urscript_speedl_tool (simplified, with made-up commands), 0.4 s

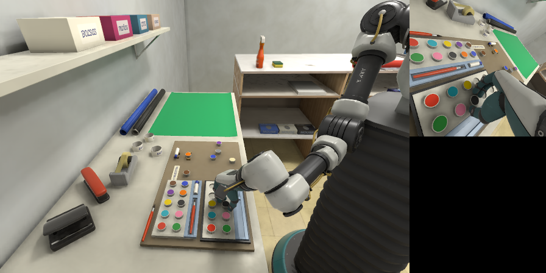R 58 486 417, 0 100 0, -53 0 85, 25, tips 15 27 124, 24 68 126, 6 67 126, -10 42 56, -22 42 51. Base. Camera 1374, -1 52 85, 100 1 0

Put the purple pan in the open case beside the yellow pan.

speedl(in_tool([-0.059, 0.096, -0.055, 0.00, 0.00, -0.02]), a=5)
rq_move(182)
set_thumb([0.000, 0.000, 0.000])
set_index([0.000, 0.000, 0.000])
set_middle([0.000, 0.003, 0.000])
set_ring([0.001, -0.004, 0.016])
set_little([0.001, -0.004, 0.009])
set_base([0.000, 0.000, 0.000])
